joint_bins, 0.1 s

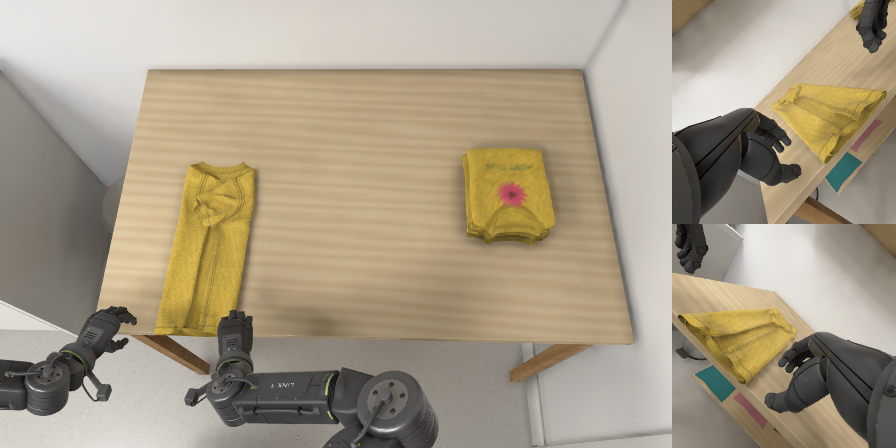R joints 91 46 -123 132 10 -65 104, 455 -103 888, 23 9 -97, 95 21 25, 38, tips 13 14 105, 18 64 105, 3 65 105, -10 63 102, -23 67 92. L joints 88 49 -121 133 9 -64 102, 454 113 890, 24 -10 -97, -94 21 -25, 26, tips 13 -20 105, 18 -59 106, 3 -58 106, -11 -59 102, -23 -61 91. Torso joints 719. Base. Camera 239 -361 1952, 40 6 -91, 6 -100 -4

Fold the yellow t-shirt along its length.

121 125 129 125 119 124 134 102 128 126 128 128 129 128 128 129 128 128 128 128 128 128 128 121 126 129 125 118 125 134 82 128 128 128 128 128 128 128 128 128 128 128 128 128 128 128 128 128 128 128
